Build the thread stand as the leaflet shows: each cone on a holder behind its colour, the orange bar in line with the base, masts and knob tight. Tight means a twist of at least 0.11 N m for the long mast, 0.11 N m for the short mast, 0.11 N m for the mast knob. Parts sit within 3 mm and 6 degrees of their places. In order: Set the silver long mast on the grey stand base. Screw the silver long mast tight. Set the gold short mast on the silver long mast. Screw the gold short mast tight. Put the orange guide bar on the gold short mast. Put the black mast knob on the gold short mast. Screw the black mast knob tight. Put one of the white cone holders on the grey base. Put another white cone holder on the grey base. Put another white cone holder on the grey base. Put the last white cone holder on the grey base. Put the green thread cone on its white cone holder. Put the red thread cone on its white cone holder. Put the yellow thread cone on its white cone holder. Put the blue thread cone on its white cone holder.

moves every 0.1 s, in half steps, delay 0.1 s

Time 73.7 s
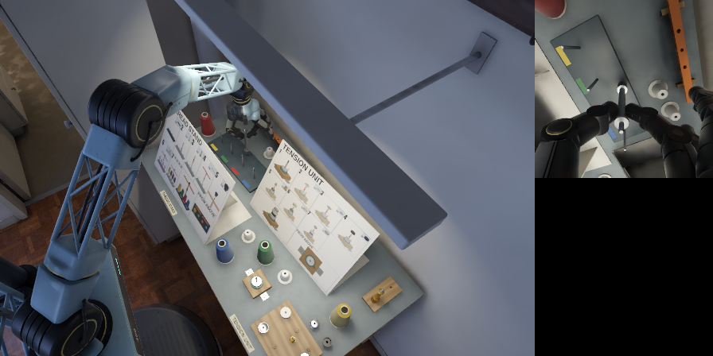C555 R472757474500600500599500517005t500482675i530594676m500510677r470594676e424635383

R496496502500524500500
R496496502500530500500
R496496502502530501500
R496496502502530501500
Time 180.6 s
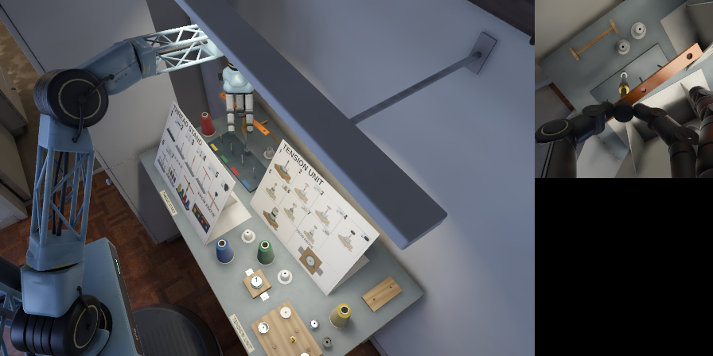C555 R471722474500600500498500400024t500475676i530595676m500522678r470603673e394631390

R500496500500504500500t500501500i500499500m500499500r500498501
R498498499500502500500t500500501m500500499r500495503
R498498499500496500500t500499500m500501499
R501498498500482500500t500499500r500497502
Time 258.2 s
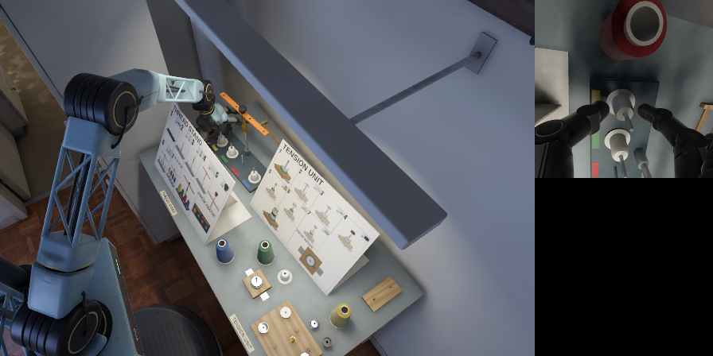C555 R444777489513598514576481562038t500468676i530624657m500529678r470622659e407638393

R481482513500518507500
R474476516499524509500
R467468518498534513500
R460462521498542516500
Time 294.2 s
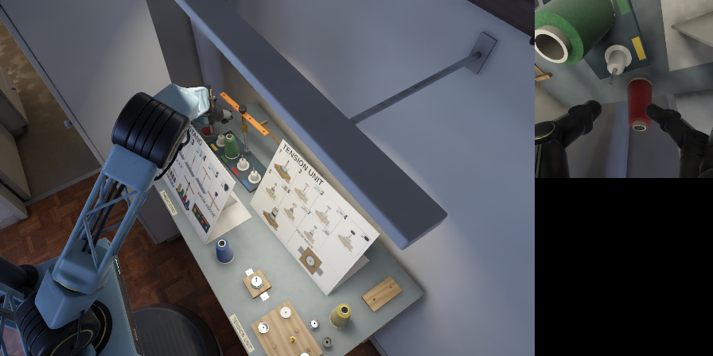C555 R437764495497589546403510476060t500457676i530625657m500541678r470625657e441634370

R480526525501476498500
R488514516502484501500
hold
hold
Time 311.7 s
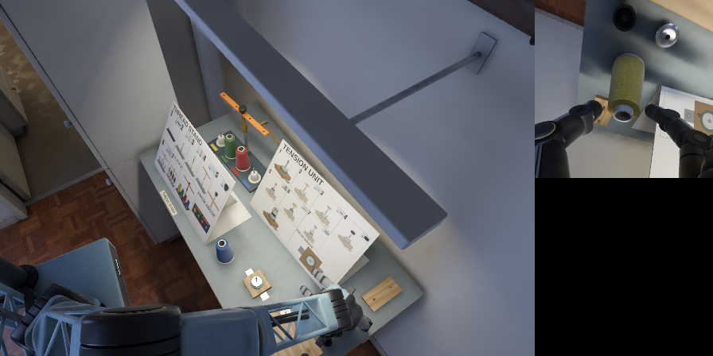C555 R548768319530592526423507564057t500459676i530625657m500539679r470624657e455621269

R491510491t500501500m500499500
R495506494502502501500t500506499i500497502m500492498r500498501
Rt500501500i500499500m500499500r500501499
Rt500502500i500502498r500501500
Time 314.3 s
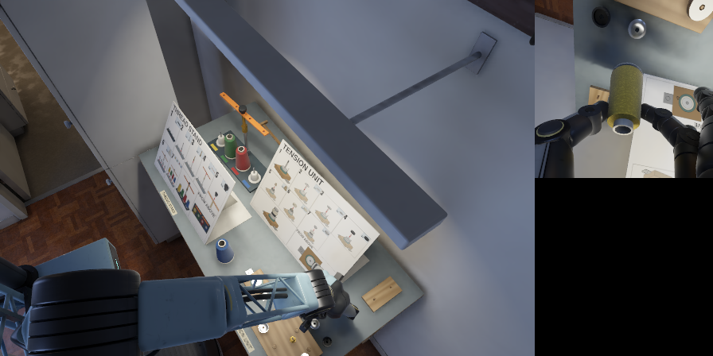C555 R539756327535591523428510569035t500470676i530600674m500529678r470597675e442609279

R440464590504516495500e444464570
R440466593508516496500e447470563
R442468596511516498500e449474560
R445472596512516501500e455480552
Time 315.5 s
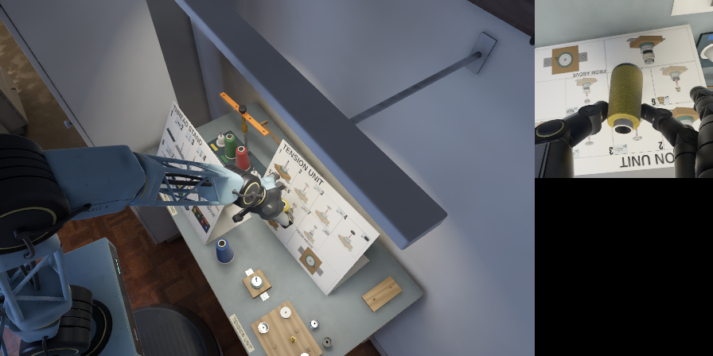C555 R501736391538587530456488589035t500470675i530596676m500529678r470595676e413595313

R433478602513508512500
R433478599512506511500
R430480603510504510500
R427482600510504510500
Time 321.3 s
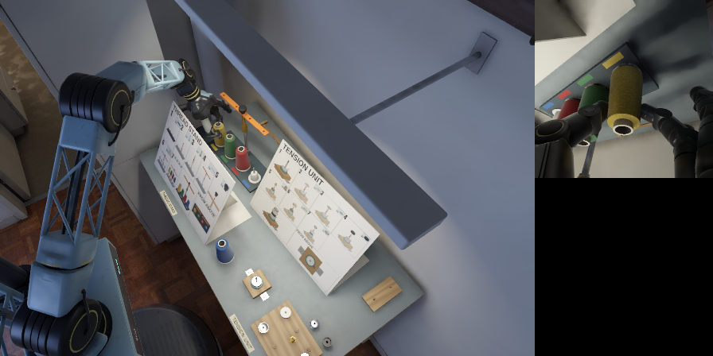C555 R444766489539592494504504600035t500470675i530596676m500529678r470595676e402641396

hold
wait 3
Rt500512496i500499500m500481494
Rt500504499m500493499
Rt500499500i500501500m500501500
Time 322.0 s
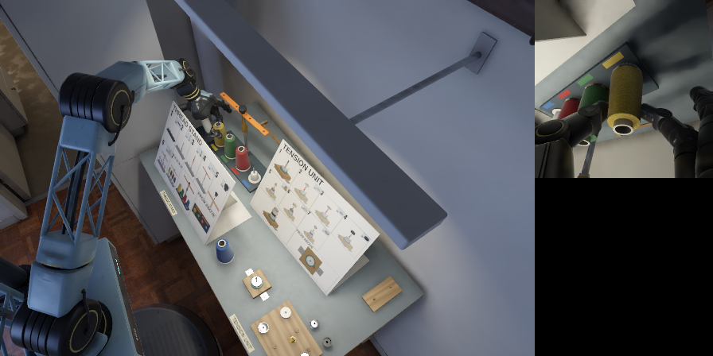C555 R444766489539592494504505600035t500470675i530596676m500529678r470595676e402640396

Ri500501500
Rt500499500
Rt500499500m500500499
Rt500497500m500502500
Rt500493500i500509495m500506500r500510495
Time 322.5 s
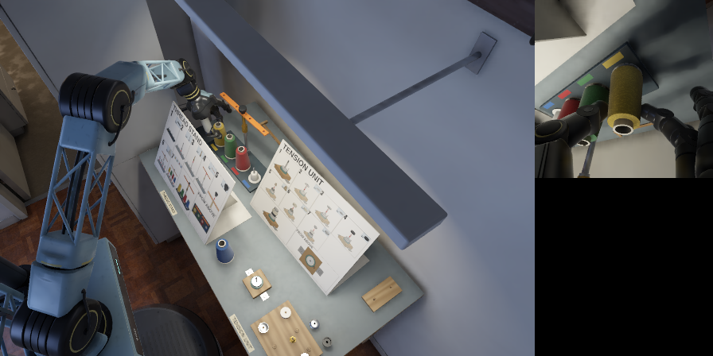C555 R444766489539592494504505600041t500468676i530596676m500532678r470595676e402640396

Rt500493500i500516491m500506500r500517491
Rt500495500i500520487m500504500r500517490
Ri500518487r500516489
Ri500513490r500514489
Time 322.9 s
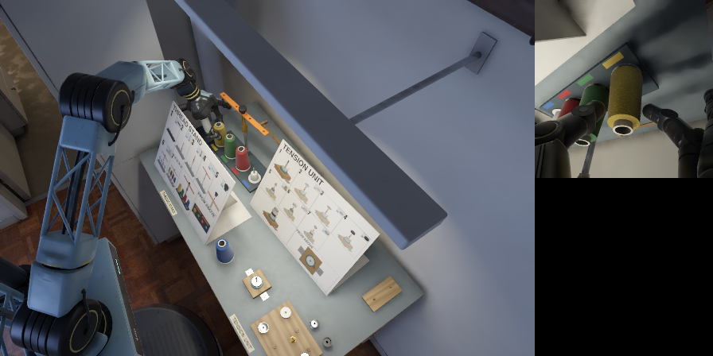C555 R444766489539592494504505600052t500462676i530613666m500537678r470611668e402640396

Ri500509493r500511492
Rr500507495
Rr500503498
hold
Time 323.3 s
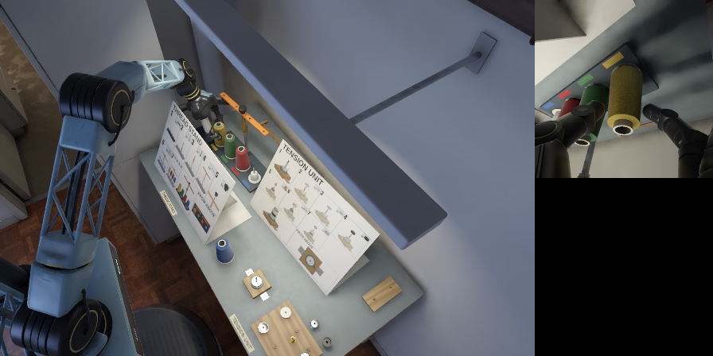C555 R444766489539592494504505600052t500461676i530625657m500537678r470624657e402640396

hold
R497484500500502500500
R494466501500506503500
R492452501501508506500
R492446501503512507500
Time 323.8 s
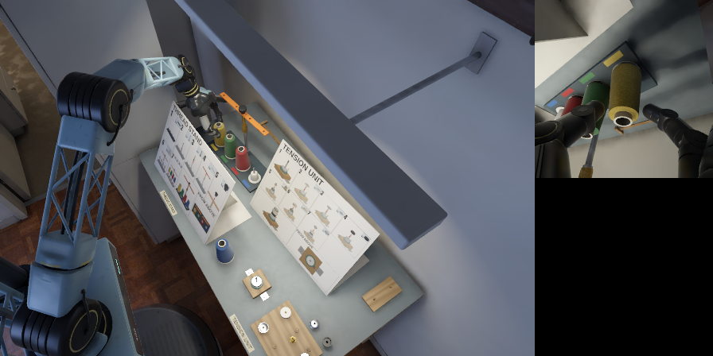C555 R443760489537593493507504600052t500461676i530624657m500537678r470624657e402638395

R489436502504514508500
R486426502506516509500
R487416498510518510500
R487412493513522512500
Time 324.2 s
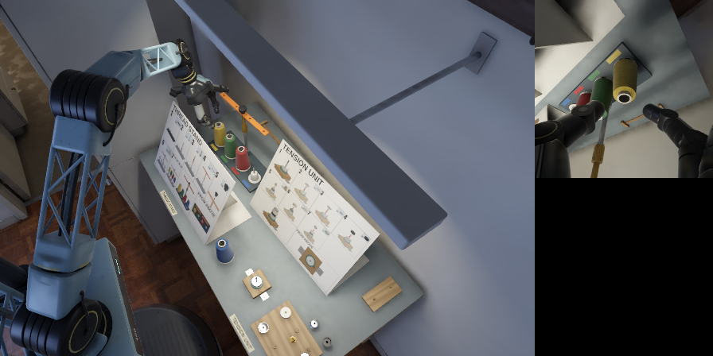C555 R441747490531595494517501599052t500461676i530624657m500537678r470624657e402634391

R486402482521526515500
R488398472528528516500
R494404456532528513500e508416397
R500418446535526513500t500499500m500501500e507418389
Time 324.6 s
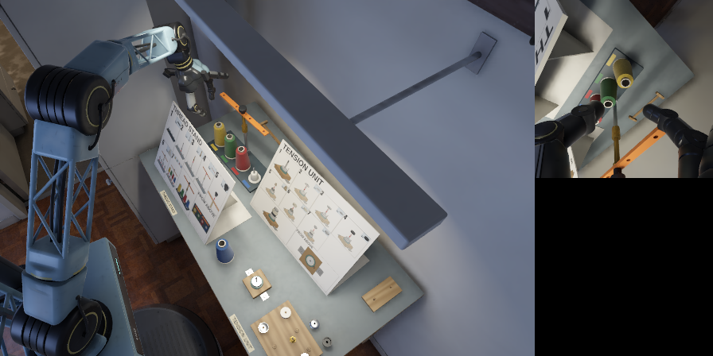C555 R438727486522597505535487593052t500461676i530624657m500537678r470624657e402621378

R508438434533526512500
R514448423533526512500
R517456419533526512500t500499500m500501500
R520464408532530511500
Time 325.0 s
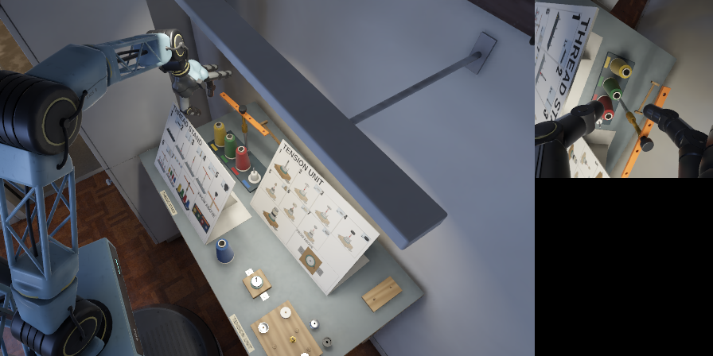C555 R439714472518595526554469578053t500461676i530624657m500537678r470624657e401605354

R518474397531532512500
R515486387528536513500t500499500m500501500
R515500377524542515500
R514512372518544516500t500499500
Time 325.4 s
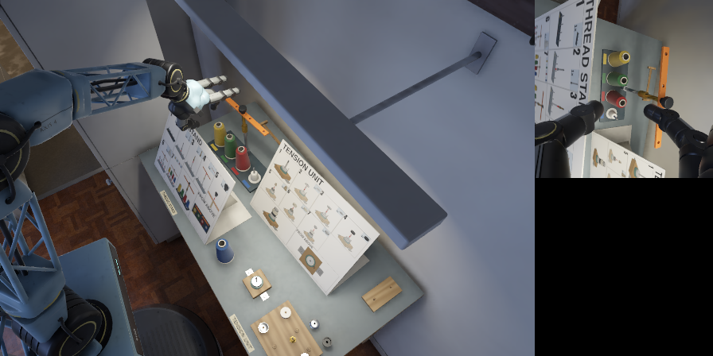C555 R443710447519588543576459550055t500460676i530624657m500538678r470624657e391592324

R512520371514546515500t500499500
R514526372508546513500t500499500m500501500
R512528375505546514500t500499500
R515530377501546516500
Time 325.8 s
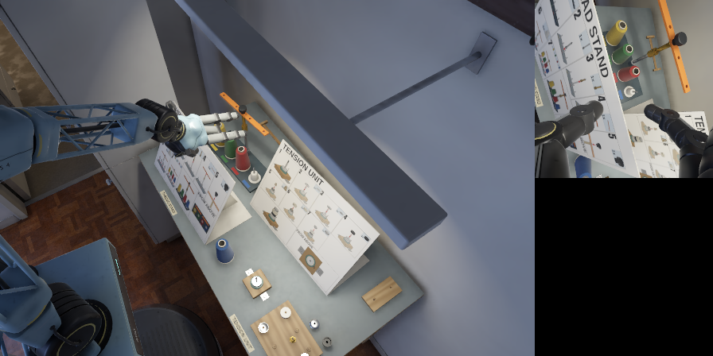C555 R446714423524586544591464522056t500459676i530624657m500539678r470624657e383589311

R518532380498544516500
R523542390495542521500
R530552404491540526500
R537568415489538532500
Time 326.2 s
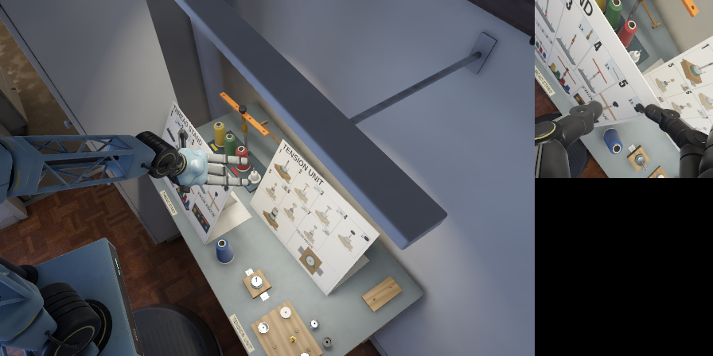C555 R451723396524591535597479487057t500459676i530624657m500539678r470624657e378588301

R541586423487536535500
R541594431489534536500
R535592441491532533500
R522582449494528525500
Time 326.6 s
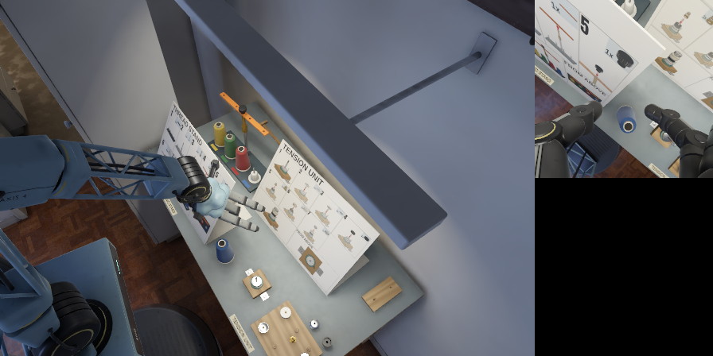C555 R458742381507597524593502464057t500459676i530624657m500539678r470624657e393590313

R512570457497524518500
R503556465500518510500
R500542473501514506500
R497528483500508503500
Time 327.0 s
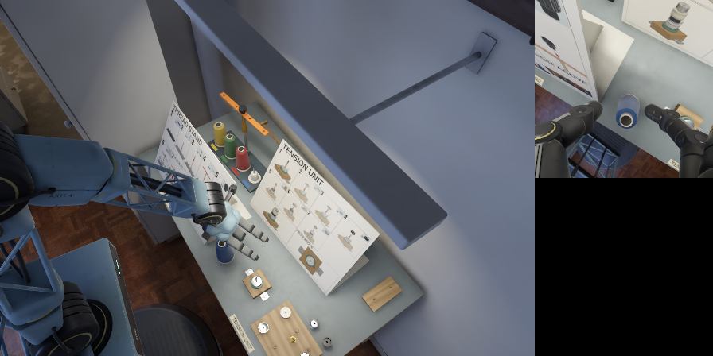C555 R459755374501597523586511450057t500459676i530624657m500539678r470624657e403593319

hold
R500502497
hold
hold
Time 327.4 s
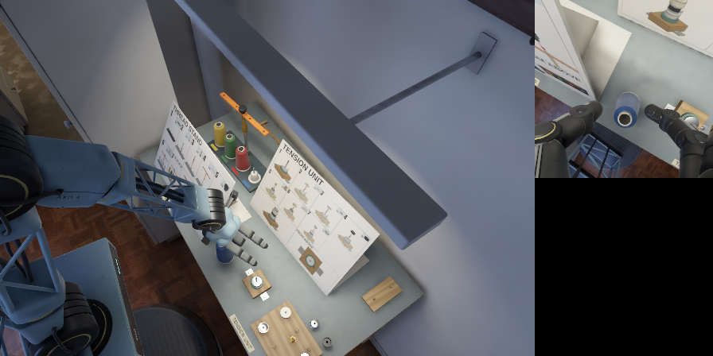C555 R459756373501597523586511450057t500459676i530624657m500539678r470624657e405594320

R496514495499506502500
R494530488500510503500
R489542482503512502500
R489544477506512502500t500501500m500499500
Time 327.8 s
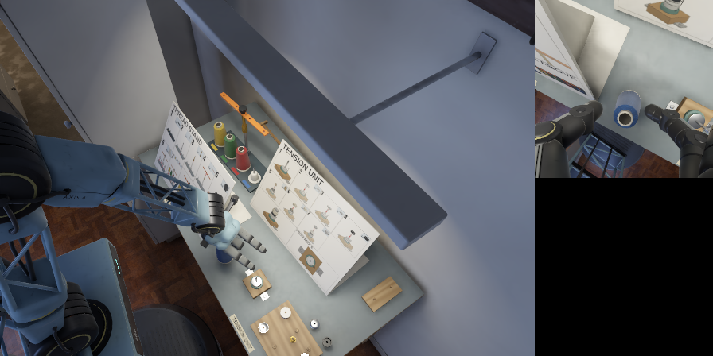C555 R458762371501597524582513445057t500459676i530624657m500539678r470624657e408595321

R488536479504510501500m500498500
R493522485503506500500t500506499i500498501m500491498r500498501
R494512491503504500500t500503500i500500499m500498500r500500499
R495508494t500503500i500501499m500496500r500501499
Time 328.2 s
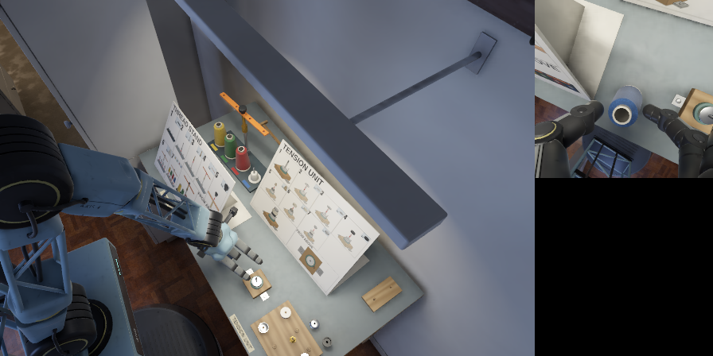C555 R456767368502596526579515441048t500462675i530622659m500534677r470622659e414596320

Rt500508499i500496503m500489498r500496503
Rt500501500i500501500m500499500r500501500
R500500500i500501499m500503501r500501499
Rt500500501m500504502
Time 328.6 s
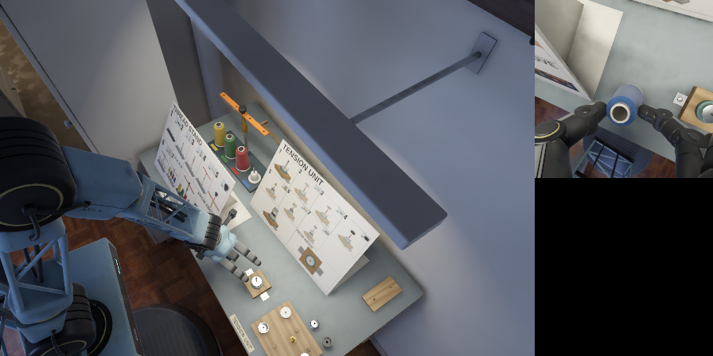C555 R456768367502596527579515440041t500466675i530623658m500530677r470623658e415596319

Rt500503501
Rt500507500m500500501
Rt500505500m500501500
Rt500505500
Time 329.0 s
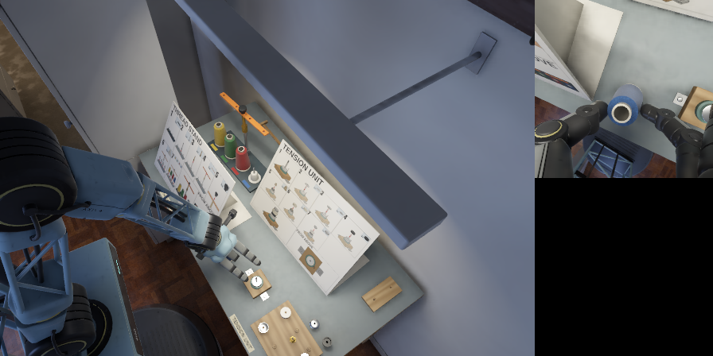C555 R456768367502596527579515441041t500469676i530620661m500533679r470620661e415597319

Rt500501500i500504496m500495499r500504496
Rt500507498i500502498m500484496r500502498
Rt500514495i500498501m500474492r500498501
Rt500520492i500495504m500469488r500495504
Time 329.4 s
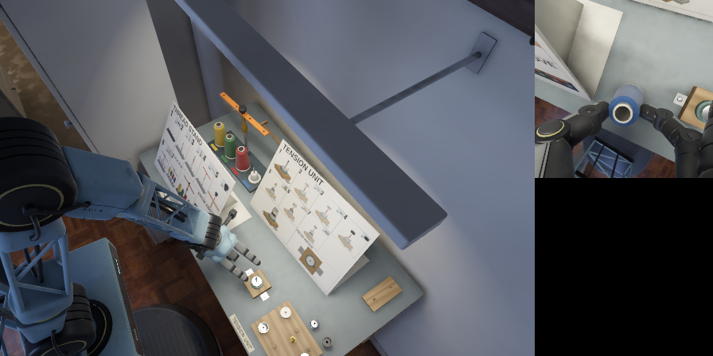C555 R456768367502596527579515441036t500471676i530619662m500529678r470619662e415596319

Ri500494504m500471489r500494504
Rt500521493i500496503m500469488r500496503
Rt500520493i500497502r500497502
hold
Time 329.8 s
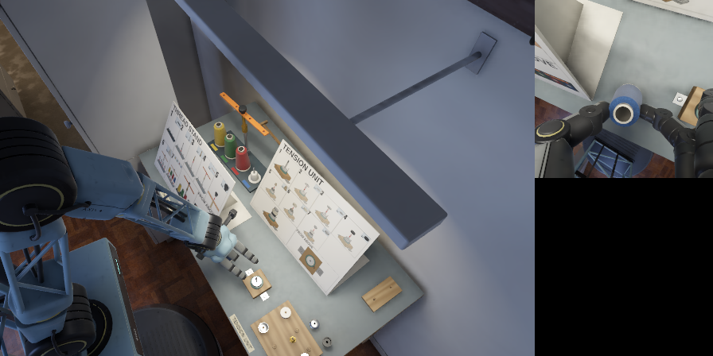C555 R456768367502596527579515440033t500472675i530608670m500529677r470608670e415597319

hold
R502486501
R505472504
R516460509499502502500
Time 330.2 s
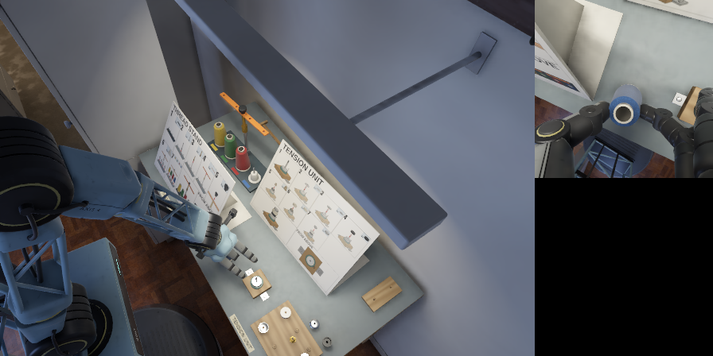C555 R456766367502596527579515441033t500472675i530606672m500529677r470606672e414596319

R529456514497506500500
R549450521498510499500
R564448527499514494500
R585448537503520490500i500502498r500502498
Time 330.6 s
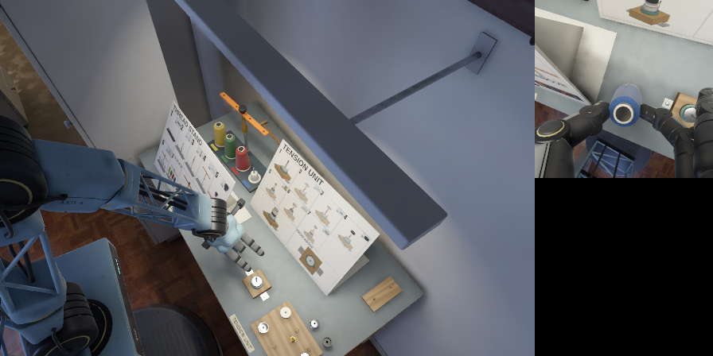C555 R466755371505597525575513435033t500472675i530606672m500529677r470605672e405594319

R598452546507526483500
R596458552511528481500
R584464554512526479500
R565466560512524484500
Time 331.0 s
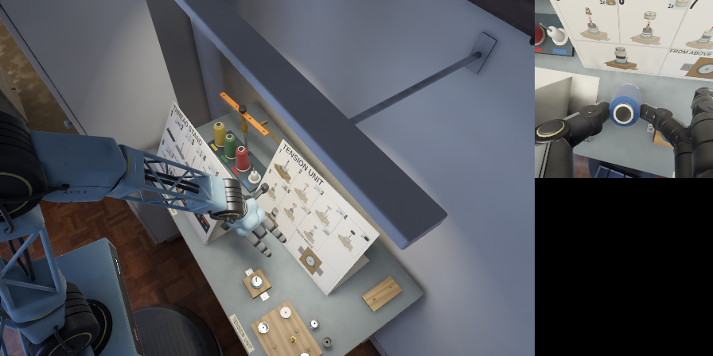C555 R485746382521593529563510423033t500472675i530602674m500529677r470602674e406594322

R543464563511520488500
R518462570509514491500
R498460575507510497500
R478460585504508505500e483500520
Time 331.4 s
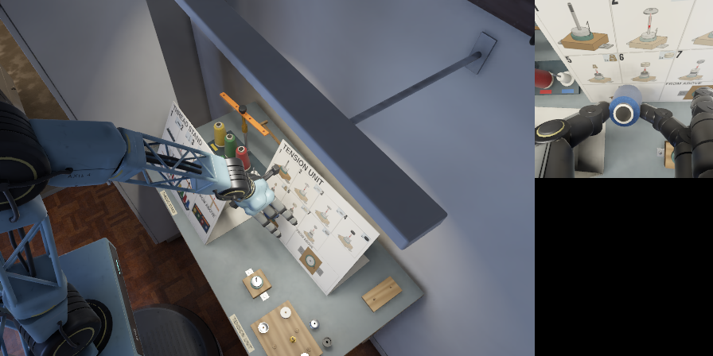C555 R491739394529590531555511417033t500472675i530602674m500529677r470602674e404595326

R467464590500508510500e490502520
R459472594497508515500
R456480599494508518500
R463492595495510516500
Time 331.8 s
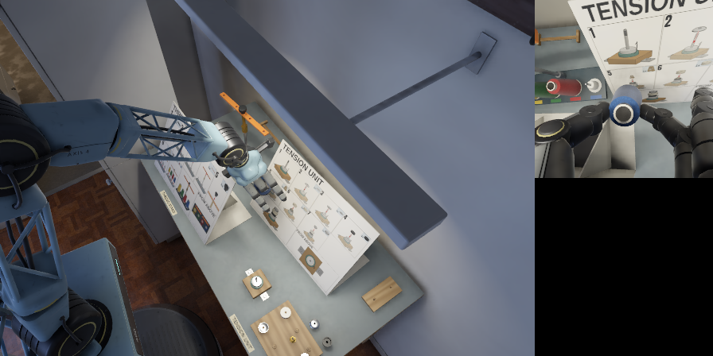C555 R483732416522594528547515413033t500472675i530602674m500529677r470602674e401596335

R473504582495512514500
R483512564496512509500
R489514549496508505500
R493510530499504502500
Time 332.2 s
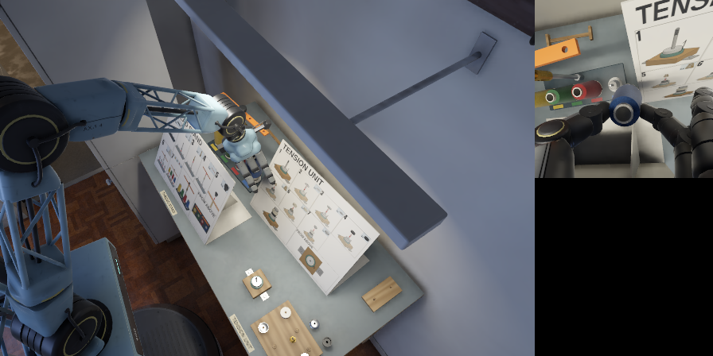C555 R479734429517596523539515409033t500472675i530602674m500529677r470602674e401600344

hold
hold
hold
R499504509500508500500
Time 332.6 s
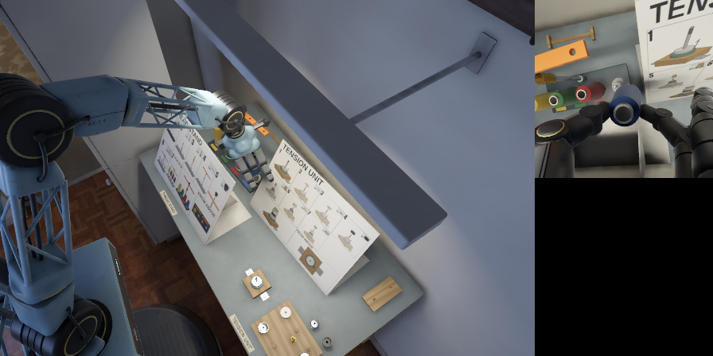C555 R478735432517596523538515409033t500472675i530602674m500529677r470602674e402601348

R496510519501518498500
R494518528502524497500
R492522531504530495500
R493524530502532494500
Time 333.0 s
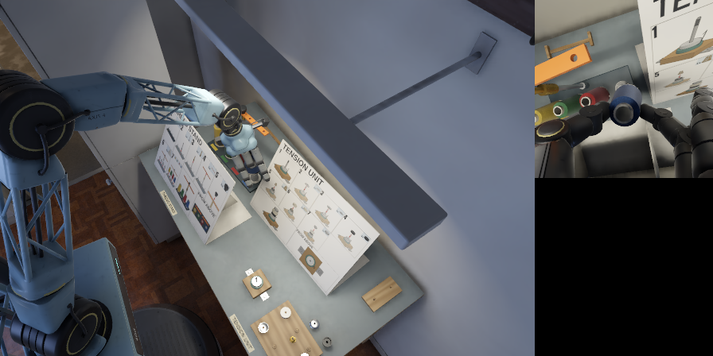C555 R477738437522595521523516404033t500472675i530602674m500529677r470602674e398604354

R492524529502530494500
R494522523502524494500
R495520514504518495500
R496516509504514495500
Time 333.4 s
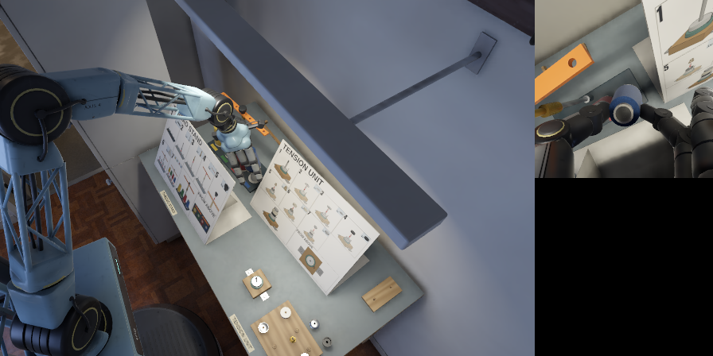C555 R476743442528594517507516402033t500472675i530602674m500529677r470602674e393607362

R496514505501510498500
R500516503500506500500
R504522501498504503500
R506526502496506505500
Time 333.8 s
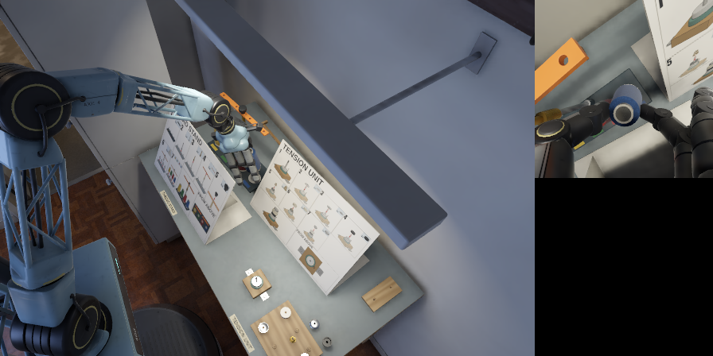C555 R476746443530594516500517401033t500472675i530602674m500529677r470602674e391609366

R505528504496506505500
R505524504498506506500
R506524502498506506500
R508524503498506506500
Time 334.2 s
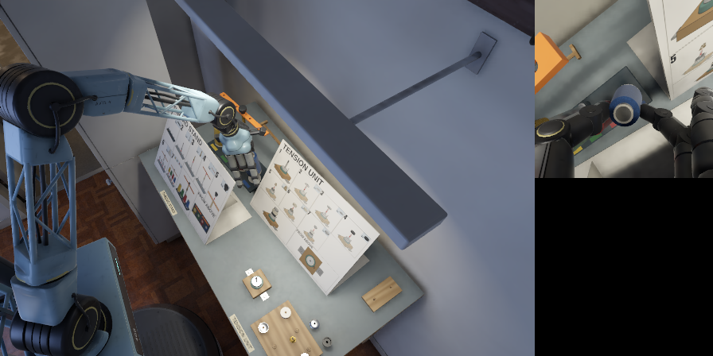C555 R477753443526596512494514401033t500472675i530602674m500529677r470602674e394614372

R505522504498504503500
R503520502498504503500
R502520501499504502500
R501520498500504500500
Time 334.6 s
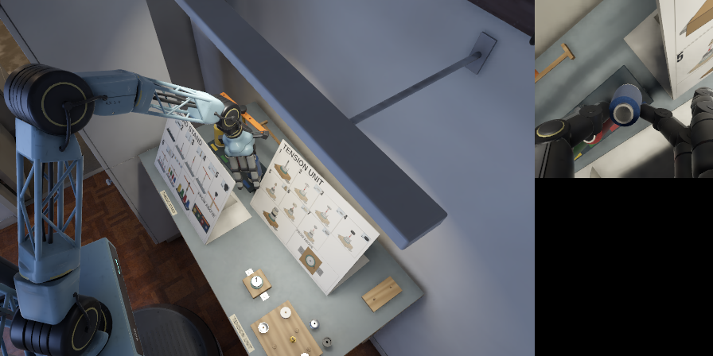C555 R478758444524597510490513401033t500472675i530602674m500529677r470602674e396617376

R500518500500504500500
R500514500
R500512500
R500508497
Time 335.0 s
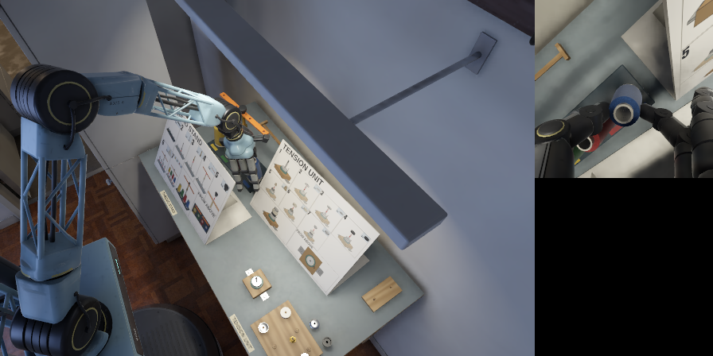C555 R478761444524597509489512401033t500472675i530602674m500529677r470602674e397619378

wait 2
R500498500
R500500500
R500504500
R500508500
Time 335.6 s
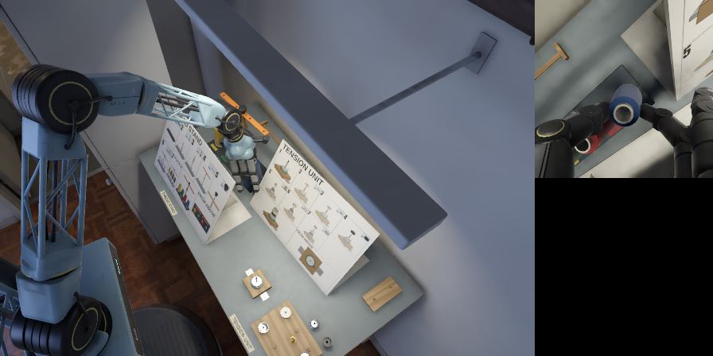C555 R478762444524597509489513401033t500472675i530602674m500529677r470602674e397619378

R500510500
R500510500
R500510500
hold
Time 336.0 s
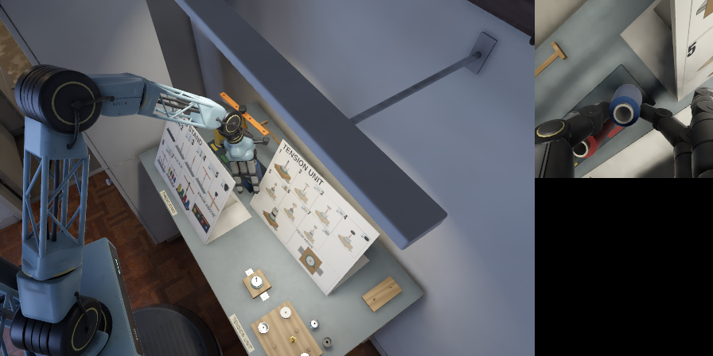C555 R478764444524597509489512401033t500472675i530602674m500529677r470602674e397620379

R498498499
hold
hold
hold
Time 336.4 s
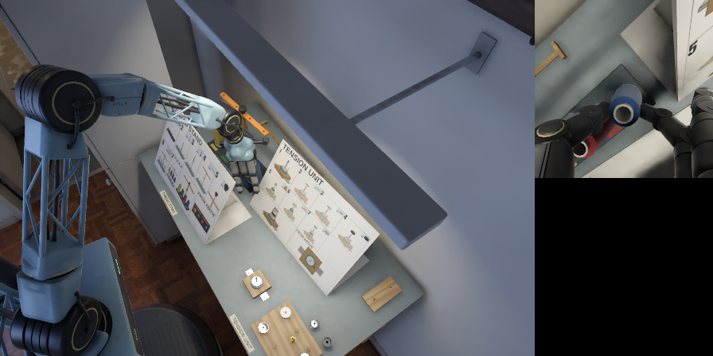C555 R478764444524597509489512401033t500472675i530602674m500529677r470602674e397620379

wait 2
R501500498t500511497i500504498m500482494r500504498
Rt500501500i500501500m500498500r500501500
Rt500499500m500501500
hold
Rt500499500
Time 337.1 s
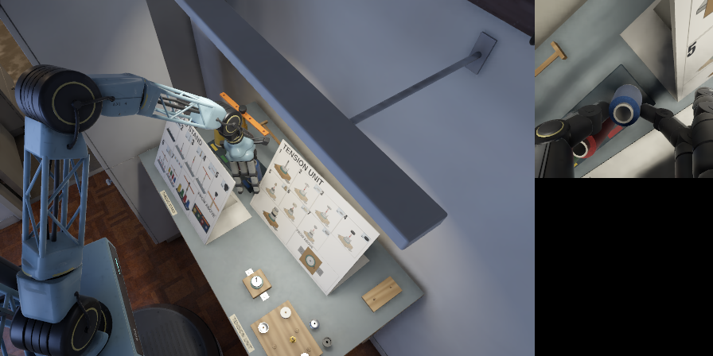C555 R478764444524597509489513401037t500470675i530601675m500531678r470601675e397620379

Rm500501500
Rt500495500i500506497m500504500r500506497
Rt500491500i500508495m500507500r500508495
R500500500t500490500i500513491r500513491
Rt500494500i500516488m500502500r500516488
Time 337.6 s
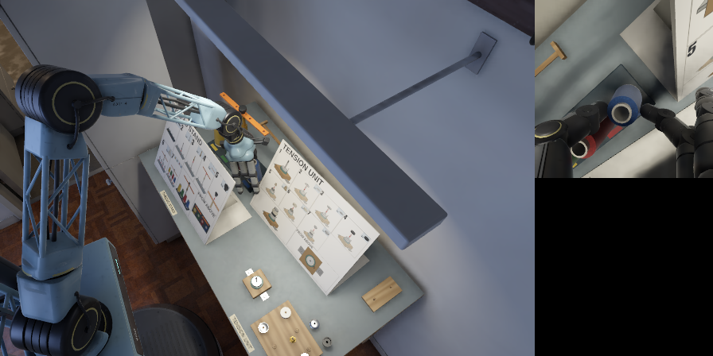C555 R478764444524597509489512401048t500464675i530606672m500535678r470606672e397620379

Rt500498500i500511492r500511492
Ri500511491r500511491
Ri500507494r500507494
hold
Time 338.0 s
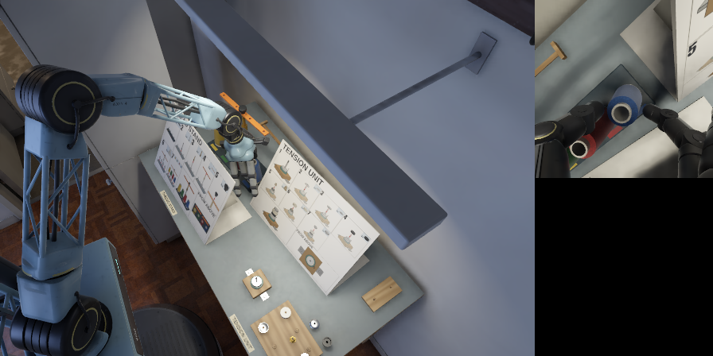C555 R478764444524597509489512401053t500461675i530620661m500537678r470620661e397620379

Ri500505496r500505496
hold
Ri500503497r500503497
R500494500
R498480499
